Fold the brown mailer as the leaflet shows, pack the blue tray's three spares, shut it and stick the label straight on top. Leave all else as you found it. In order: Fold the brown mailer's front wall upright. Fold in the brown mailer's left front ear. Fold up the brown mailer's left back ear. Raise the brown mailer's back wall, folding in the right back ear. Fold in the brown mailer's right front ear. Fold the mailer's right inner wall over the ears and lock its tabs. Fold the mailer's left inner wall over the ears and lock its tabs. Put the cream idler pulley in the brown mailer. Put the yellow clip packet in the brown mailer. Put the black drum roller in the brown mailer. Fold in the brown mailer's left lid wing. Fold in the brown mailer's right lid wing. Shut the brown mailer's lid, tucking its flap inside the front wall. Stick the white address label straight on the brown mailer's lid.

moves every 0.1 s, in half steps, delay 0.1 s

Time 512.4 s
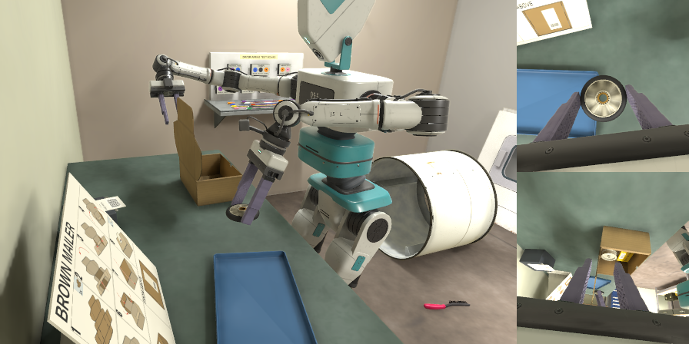C522 R425593596529571435591500540041e474563665 L494611462461591487470501595082e592544453

L491496606502514499500e462476511
L489494607500512500500
L482494606500512500500
L474496604502514499500
L467498601503514501500e431480529
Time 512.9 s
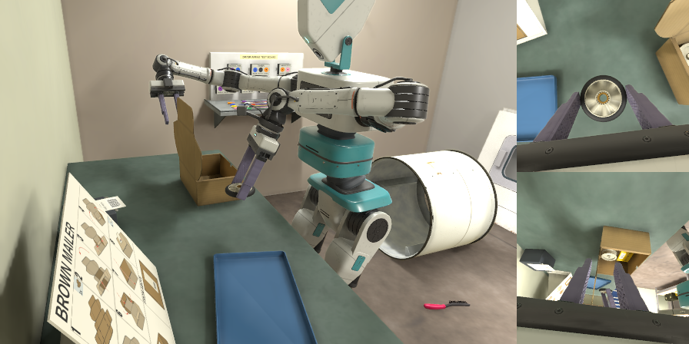C522 R425593596529571435591500540041e474563665 L489610491460591492482501598082e577538458

L459498599501514502500e427478537
L453496596501514502500e422482544
L449498594502512499500e422488549
L449498594500512500500e425490554
L449498594501512502500e429496557
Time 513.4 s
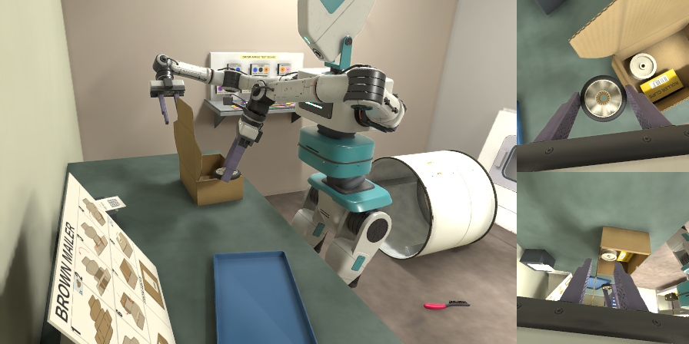C522 R425593596529571435591500540041e474563665 L477610518460592497494500600082e555534471

L449496594501514502500e434500561
L450498593501514502500e437502566
L450498595501512502500
L449498594501512502500
L449498594501514502500
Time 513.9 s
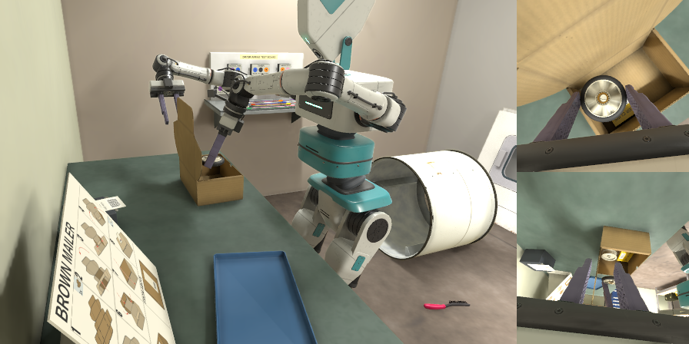C522 R425593596529571435591500540041e474563665 L462609544460592503507500600082e537535489

L451504590501512502500e455514576
L462534569501508502500
L475570543499506503500
L487594517
L497600502e486546508
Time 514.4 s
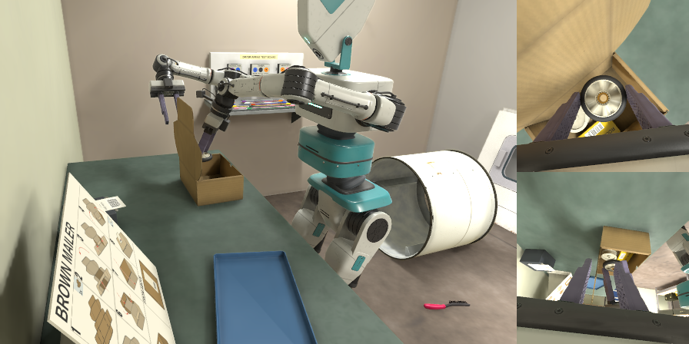C522 R425593596529571435591500540041e474563665 L452620563460591506515500599082e527545504

L501588497e490538506
L502568499500500500511
L502538499
hold
hold
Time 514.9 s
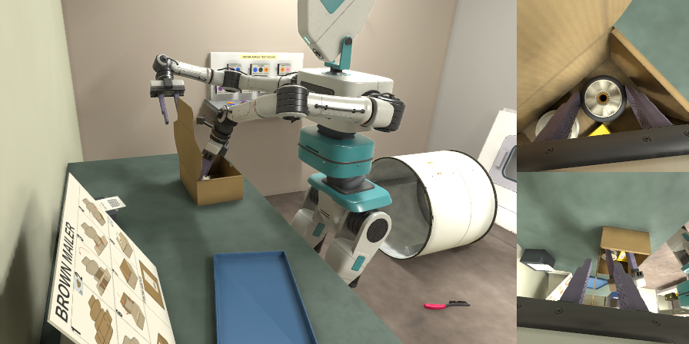C522 R425593596529571435591500540041e474563665 L452638563460591506515500599082e526552505

L499492498
L499456498
L500416500
L500398500e513446495
L504400495e516446492
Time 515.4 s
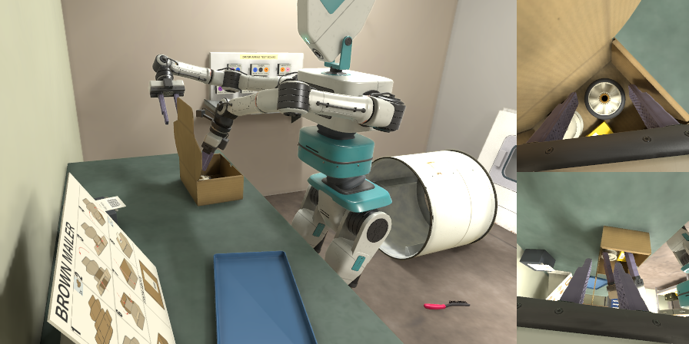C522 R425593596529571435591500540041e474563665 L452628563459591506515500599093e527547504

L521420473e525454468
L539444449499502498460e537466441
L544468434498516497460e542482426
L543488432497530495460e544500422
L542498433497536495460e545510427
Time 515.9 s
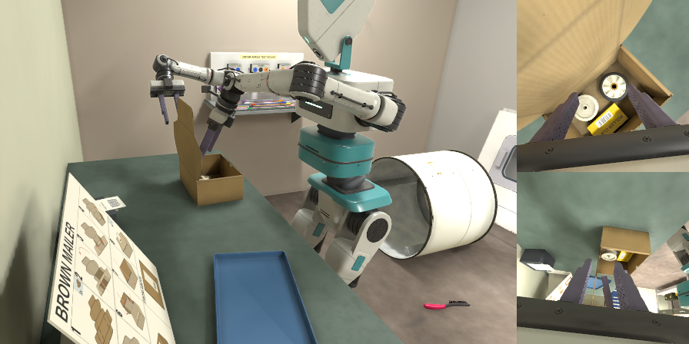C522 R425593596529571435591500540041e474563665 L459609553461592507520501598078e535536492

L543500435497538495460e545514431
L544498434496536493460e546514437
L543496432496536493460e546516444
L542496433496538493479e547514451
L542498433494536494500
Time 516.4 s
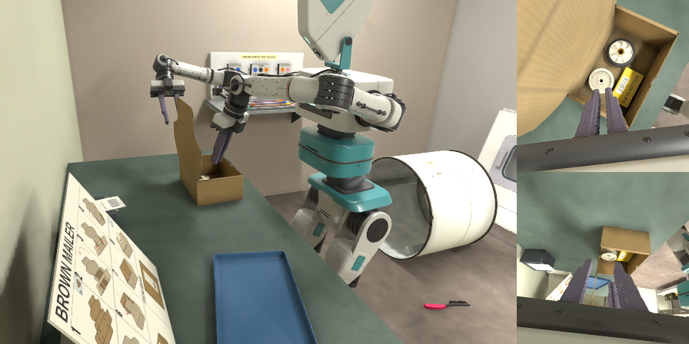C522 R425593596529571435591500540041e474563665 L471608535469594517553502585000e548540474

L538496435495536496500
L535494437497538495500
L531492430496538493500
L525488425494536494500
L515484424495536496500e519500489
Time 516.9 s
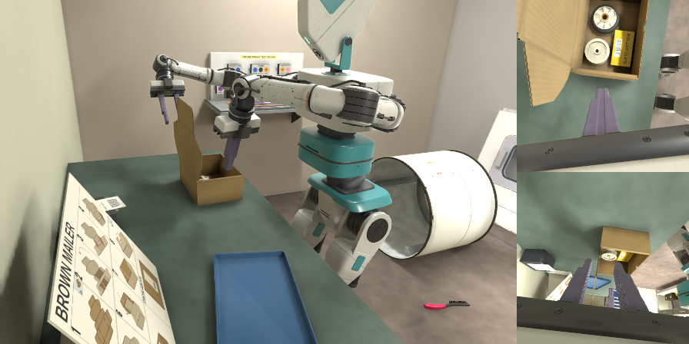C522 R425593596529571435591500540041e474563665 L482606514482596523581501558000e561545463

L506482429495534496500
L502488457498522497500
L502498487499508498500
hold
L500500500
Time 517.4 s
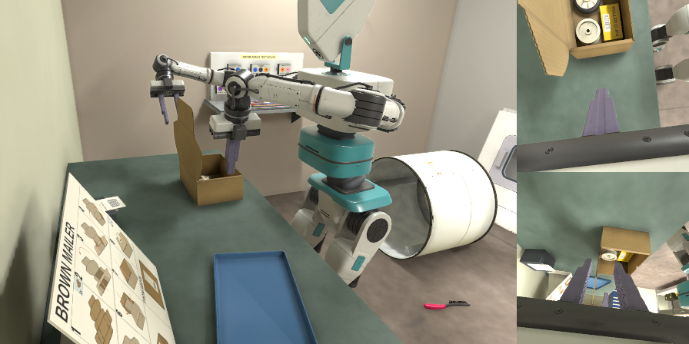C522 R425593596529571435591500540041e474563665 L484603502490596524591500540000e562545462

R501502495 L493500497
R513508467 L465500484507500503500
R523514437 L433500470513500506500
R527516424 L419500462519500508500
R528516423 L418498468519500508500
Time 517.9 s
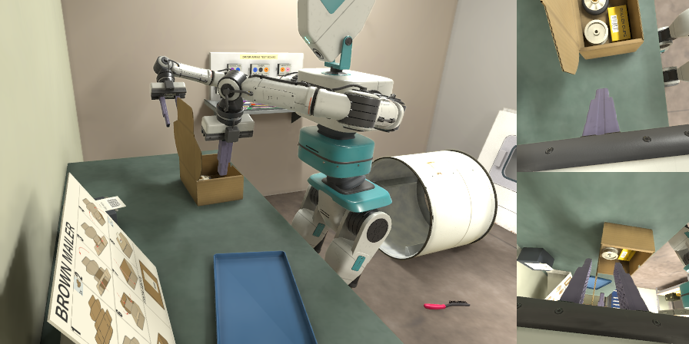C522 R428594589529571435591500540041e474564665 L477603498488595529591500541000e558547464

R529516424 L423500492514500508500e447508541
R529518427 L433500524509500507500e448504545
R529516427 L448500554505500504500e456506540
R526514431 L465502570e472502531
R517510457 L481502546
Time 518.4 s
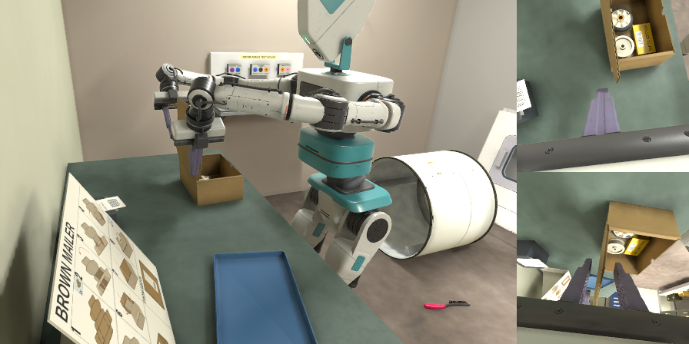C522 R436599568529571435591500541041e472567659 L458603500483590540592499540000e544551475

R505504485 L493500516
hold
R500498500498500501460
hold
hold
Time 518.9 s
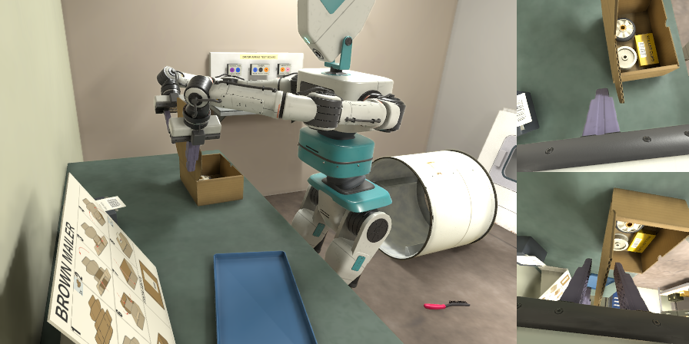C522 R438600562529571435591500540041e471568657 L455603506483590540592500540000e542551477

hold
hold
hold
R498502501
R501510502
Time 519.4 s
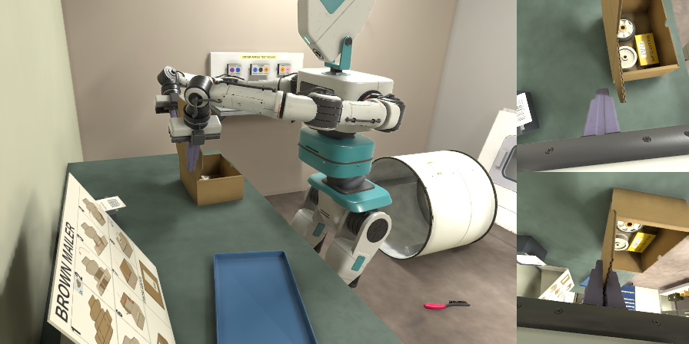C522 R438600562529570435591500540002e471568657 L455603506483590540592500540000e542551477

R501516502
R501518502
R498518501502500499500
hold
hold
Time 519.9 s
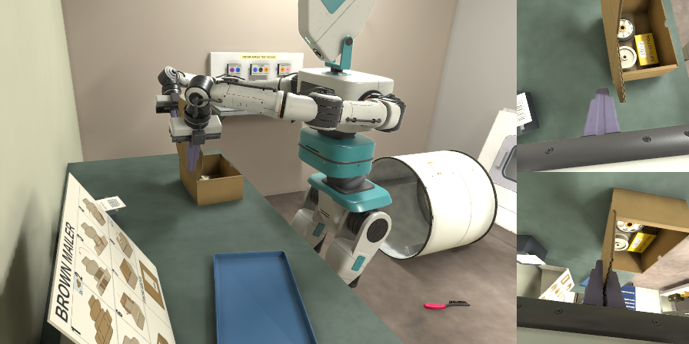C522 R438600562528570435591501540002e472568657 L456603506483590540592500540000e542551477

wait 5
L497502499500500500540
L497502499500500500540
L497502499500500500540
L497500499500500500540
L497500499500500500540
L498502501500500500536
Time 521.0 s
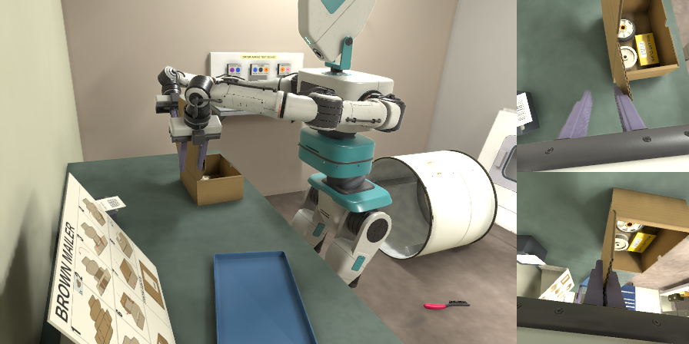C522 R438600562528570435591501541002e472568657 L455603506482590540592500540048e542551477

R498518501
hold
L505502509508500502500
L513500525521500508500
L515494545531500512500
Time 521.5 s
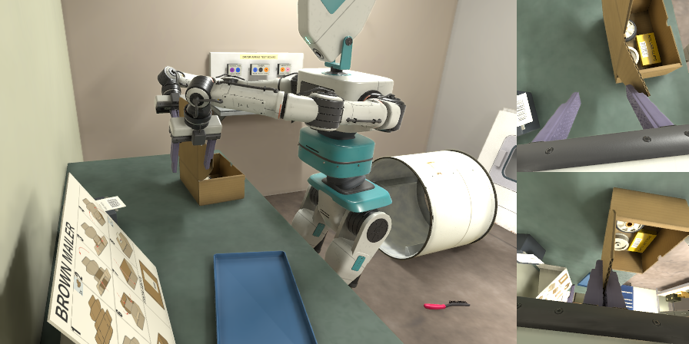C522 R439600562529570435591501542002e471568657 L456603507481589542591500541084e543551476

L510488559533500513500
L497484569536502513500
L484484570536500513500e509538492
L475488567533500513500e497532502
L472492559529500510500
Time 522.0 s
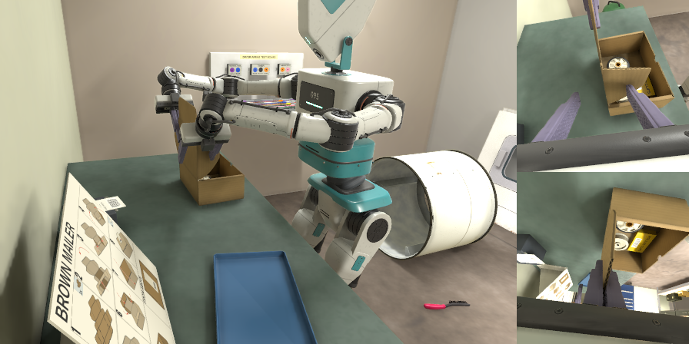C522 R438600562528570435591501541002e472568657 L456599524470567568592500540084e550563468

L477496544521498508460
L487502524509498504460
L494506510503500501460
L495504503500500500460
L496506498500500500460
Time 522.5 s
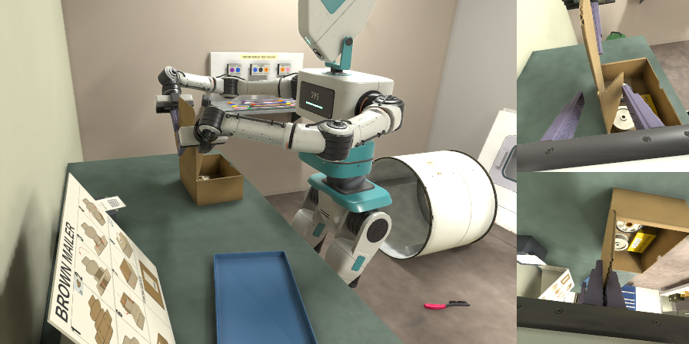C522 R438600562528570435592501540002e472568657 L452599533467556576592500540059e548567470

L498510497500500500460
L498510497
L496510498499498498500
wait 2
R500508500
R499500498502498499538
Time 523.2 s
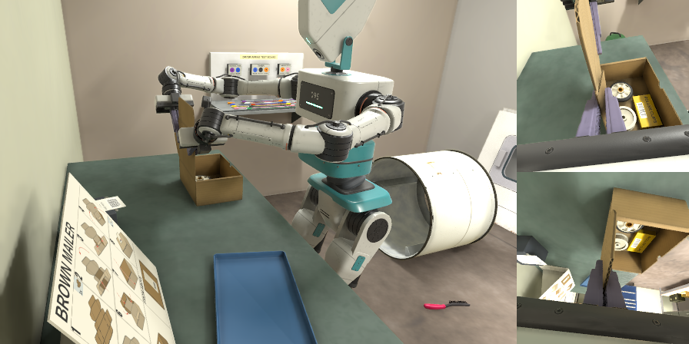C522 R438600562528570435592501540002e472568657 L452599533467556576592501539009e548568470

hold
hold
R502498499
hold
hold
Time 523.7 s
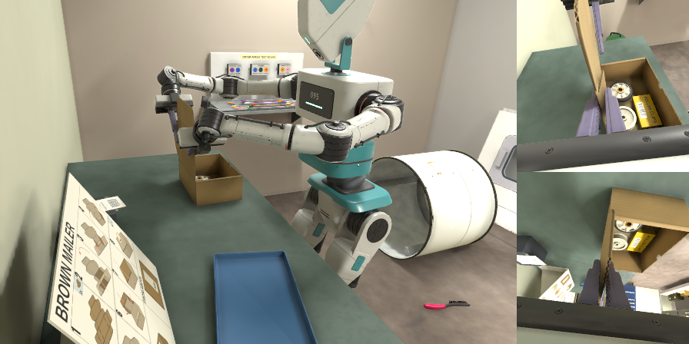C522 R438600562529570435591500540021e471568657 L452599532467555576592500540009e548568470

hold
hold
R498502504
R491506520
R481510539
R478510548
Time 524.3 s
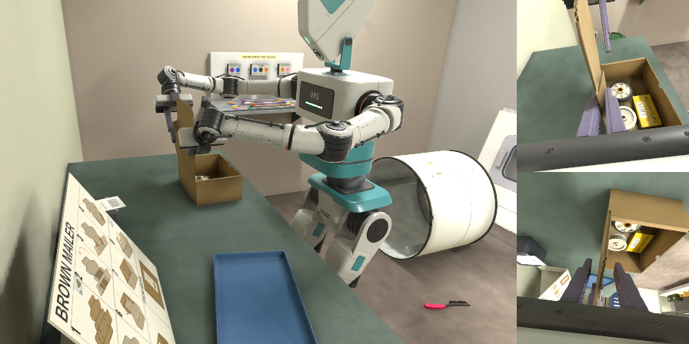C522 R437601565528571435591500541040e472568658 L452599532467555576592500540009e548568470

R480512552
R473516568
R474518581e513496534
R504514558503500501500
R539508526505500501500
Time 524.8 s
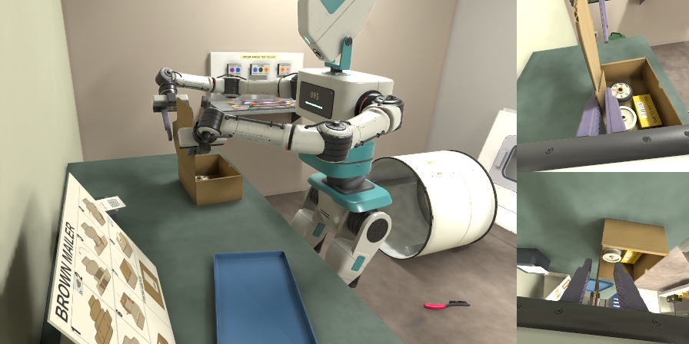C522 R431604583528571435592500540040e475568667 L452599532467555576592500540009e548568470

R553508510508500502500
R557506506508500502500
R559494486511498503500
R553480468515498505500
R533468462516498507500
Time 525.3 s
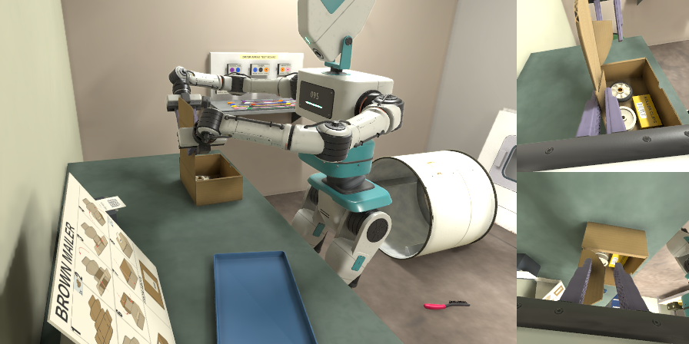C522 R445604583525577441592500540041e479567675 L452599533468555577592500538009e548568470

R514472468516500507500 L499510498497496502500
R511488487511500507500 L508510502491498512500
R517502501508500509500 L517508506487498524500
R521512508506502510500 L523510507485500530500
R521516508504502511500 L524512509485500530500
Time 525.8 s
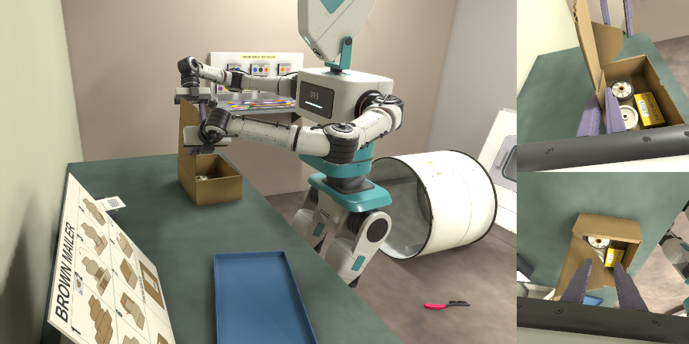C522 R451600579518585451592504540040e478563674 L454599533459555572590515541009e556569464

R521520508504502511500 L524512509485502533500
R519522508506502510500 L524514509485502533500e541502475
R519522508507502512500e510494517 L524516509485502530500
R516522507507502512500e510494513 L524516509485502530500
R515524505506502510500e508498514 L522518510486502532500
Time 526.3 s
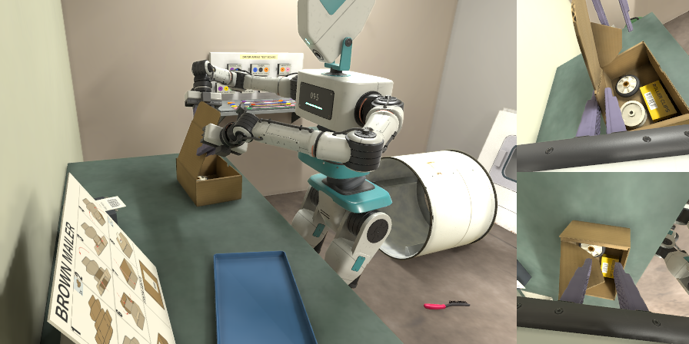C522 R456605581508589455592511538040e480563678 L459601536444550565582544537009e565569459

R515528505504502511500e509502511 L521520511486502532500
R512526504504502511500e507504508 L520520509485502530500
R509524504506502510500 L520520509488502526500
R505516501 L514514508493502516500
R503506501
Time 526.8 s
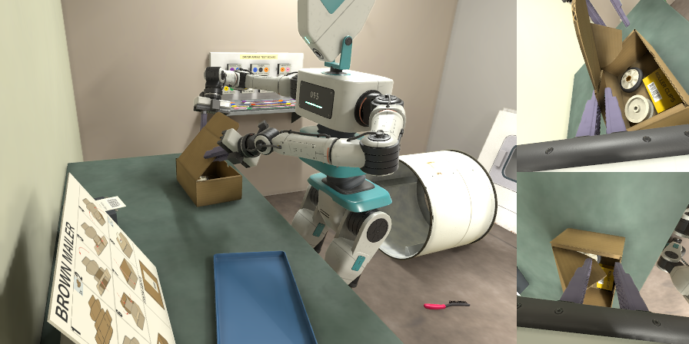C522 R460612583497592460591519536040e482564681 L464605538430540559565571529009e573570456

hold
hold
R483464510500500500500
R467428522501500502522
R466412521504500502500
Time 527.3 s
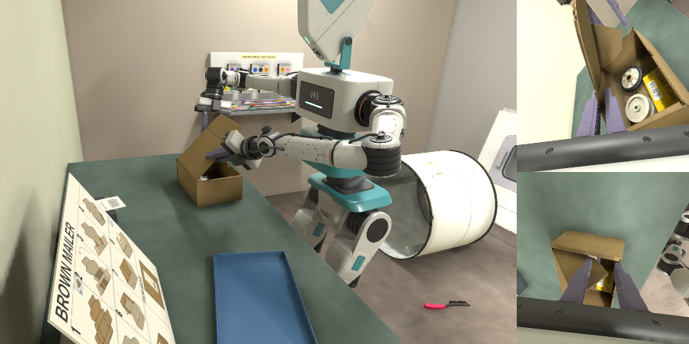C522 R458610584496592461591520536040e482563681 L465605538429539559563572528009e574570455

R472410515509500504500
R480408502519498508500
R492410491523498512500
R508430467523498512500
R521452445521500511500e476446417
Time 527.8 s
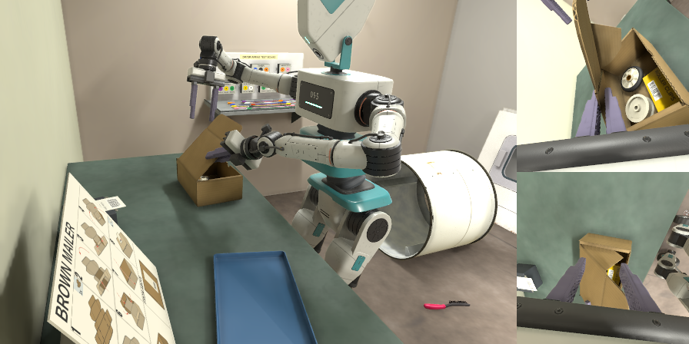C522 R452582585490596474589521540062e475550666 L465605538429539559563572528009e574571455

R531478428516500507500
R538496419510500506500
R540504415508502505500e496458419
R540504415508502505500e503454415
R540502415508500505500e506466408
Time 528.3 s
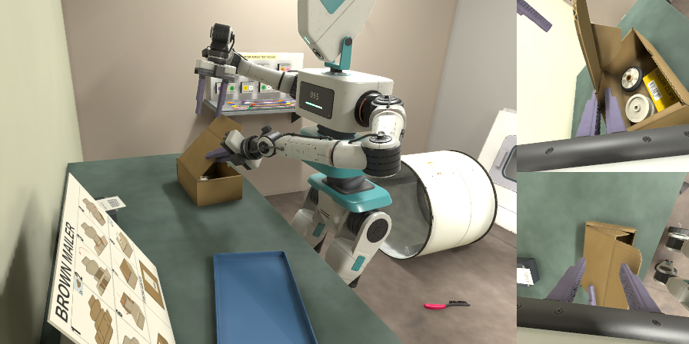C522 R462578565484598486588521542062e473537641 L465605538429539559563572528009e574571455

R542508422507500503500
R541528459504500502500
R537550499
R527566514497500502500
R515574510
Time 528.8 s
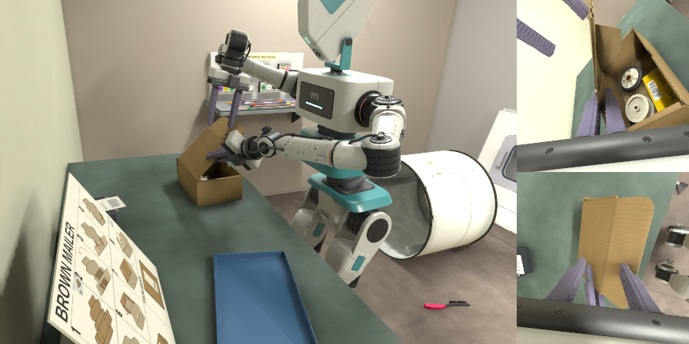C522 R473586553481598491588521543062e473538632 L466606538430539559563573527009e574571455

R497570499498500504500
R481562492
R469554488
R462550483499500503500 L501500502502500499500
R472540489499500505500 L503504501499500505500
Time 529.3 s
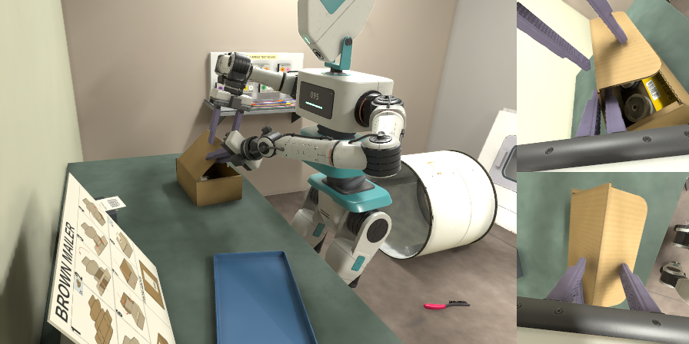C522 R472600552479597489587524543062e471544632 L465606538430539559563573527009e574571455

R487532498495500508500 L508508505497500514500
R498526501494500510500 L511514507493500520500
R502524503496500509500 L512516509490502522500
R501520502497500507500 L512516509491502520500
R501514502497500507500 L510514508493502516500
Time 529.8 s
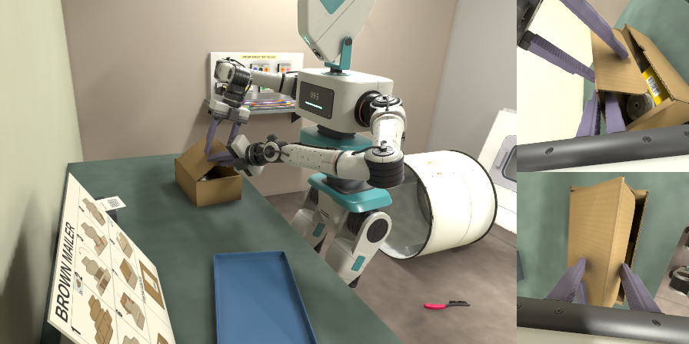C522 R469609551473595487585530542063e470549633 L467609538423531556550584522009e579582456

R499512503496500505497 L510514508494502513500
R501512502498500504509 L510516508494502513500
R506514506 L510520508490502518500
R514516508 L510522506487502522500
R510510506 L508518505492502514500
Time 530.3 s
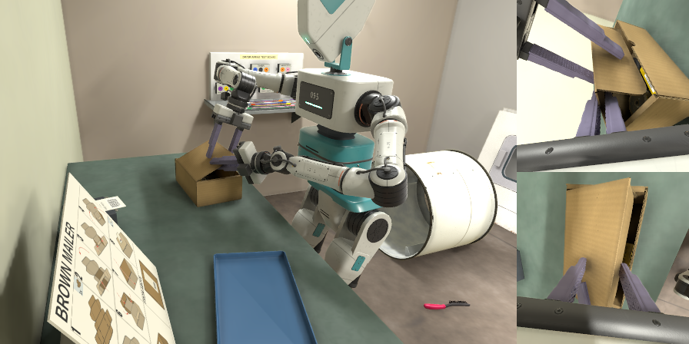C522 R471613552469594485584534542063e470550634 L468612540419522554535592515009e584595459

hold
hold
hold
hold
R497500499498500501500 L500504500500502500514
L500502500
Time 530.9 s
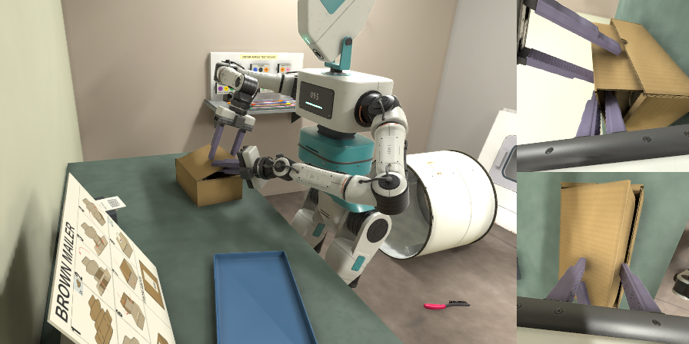C522 R472614553469594485584534542063e470551634 L469613540418520554531594512009e585596460

L500500500
L505500497
L530492480
L556484462
R501502502 L570482453500500500500
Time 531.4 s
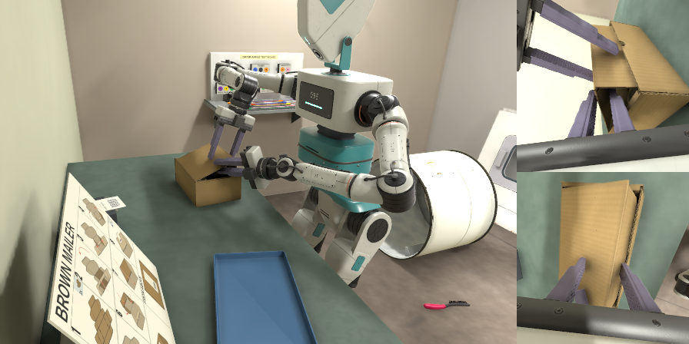C522 R472613553469594484584535542063e470551634 L473612537418520554531594512023e588593458

L572484452
L570484453
R501504502502500496500 L563484458
R508508505508500486500 L538490475
R514514508514500473500
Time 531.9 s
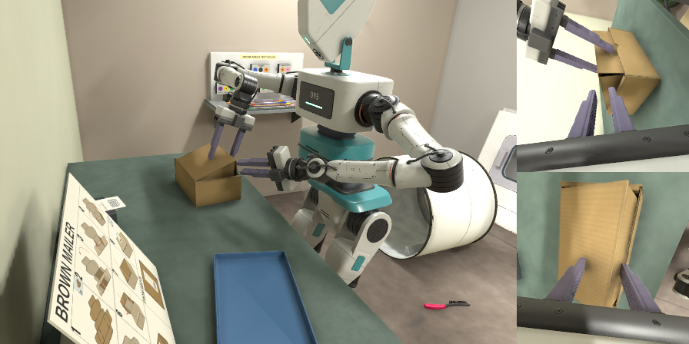C522 R472614553471595485585533542063e470551634 L492607524418520553531594512023e610577453

R513518506517500466500
R509518504517500466500
R507516503514500468500 L500500500
R505516501513500471500
R503518501509500483500
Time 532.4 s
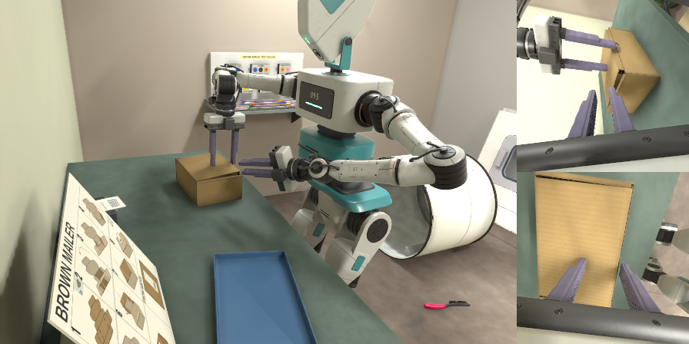C522 R475617554500600499590501544062e469554630 L492607524418520554531594512023e611575453

R502520499
R500514500
hold
L499502498
hold
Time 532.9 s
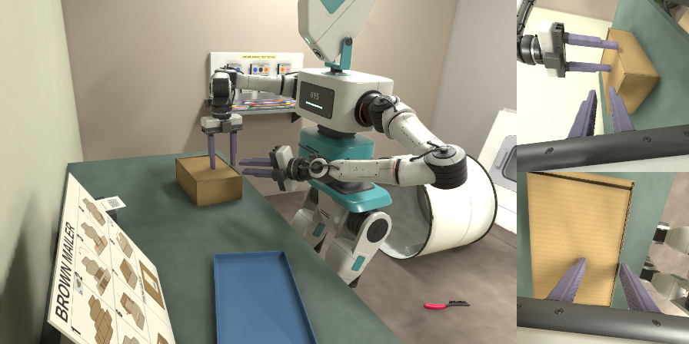C522 R475619554503600501590497544062e469556628 L492607524418520554531594512023e611575453

hold
R502510499502500496500
R495498508497500495460 L481498492498494497514
R482478520488500491460e497490546 L454492481498484492500
R469466537479500489460e498496583 L428490473496476489500
R462474549472500489460 L414492465495472487500
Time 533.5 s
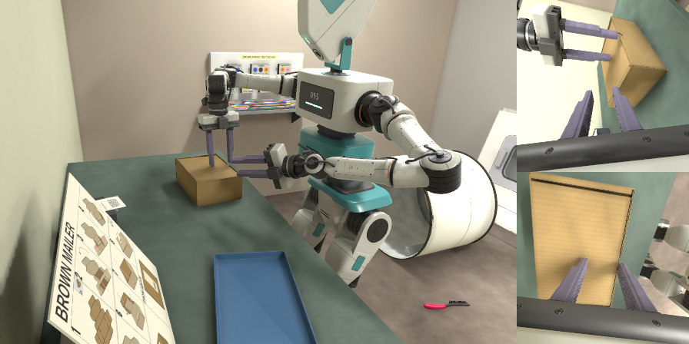C522 R471615558508599493589496545034e469555638 L483606521414526545535593514037e606580453

R457488556468500486466 L408496459496470489500
R452490557466500486500 L405498459496470489500
R455490557467500487500 L406500460495472487500
R457492556467500487500 L409500461495472487500
R466506544472500489500 L409500461494470490500
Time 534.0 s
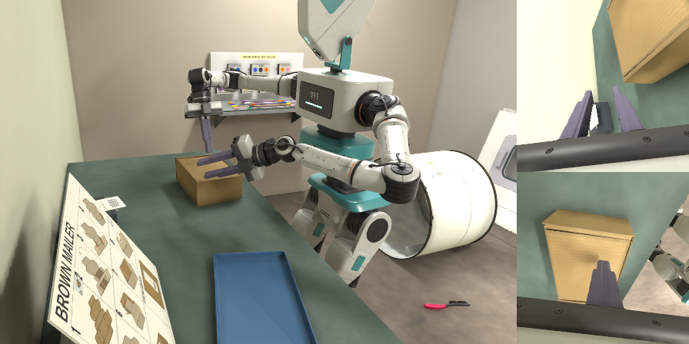C522 R460612572519592465589499545000e473562662 L460605511410537522541589519037e587586456

R481530523484500493500 L409500461494470490500
R492540507493498497500 L409502461495472487500
R497534499 L409502461495472487500
R500522500 L413512464496472489500
R500518500 L417528466494470490500
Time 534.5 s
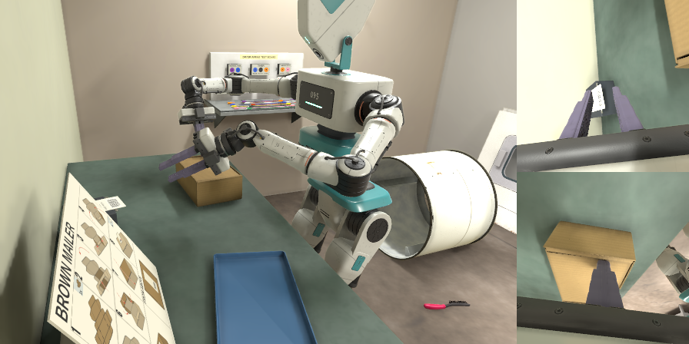C522 R456618577523586455589500546000e477568672 L435605500412548496545585527037e561587465

L422550467493470488500
L431566471495472487500
L453556479495478491500
L478530490
hold
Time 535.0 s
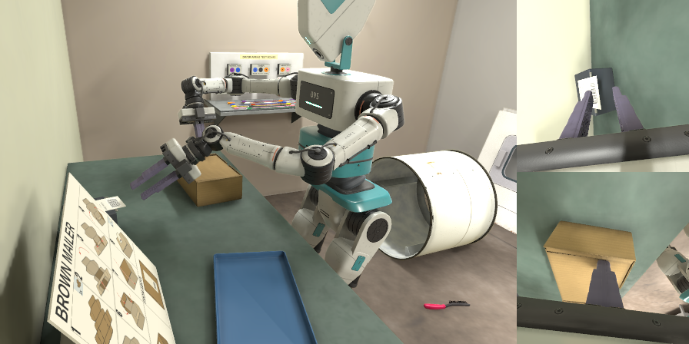C522 R456618577523586454589501546000e477568672 L419618493421555474546582534037e542588482

L499502498499500498500
hold
L497502499500500500500
hold
L493504497
